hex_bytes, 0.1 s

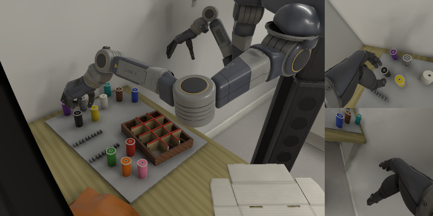R 115 516 1183, 0 100 0, -100 0 5, 96, tips 15 -12 123, 21 106 124, 4 106 125, -13 107 122, -28 104 102. L -256 517 747, -4 97 23, 100 4 4, 40, tips 15 -19 124, 24 -74 125, 6 -74 125, -10 -40 66, -22 -39 59. Base. Camera 627, 3 57 82, 100 -5 0

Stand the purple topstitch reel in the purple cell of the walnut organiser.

8008008008008008000008008008008008008008008008008008008008008008008DA73983C80E84873897B800800800800800800800800800800800800800800800800800800
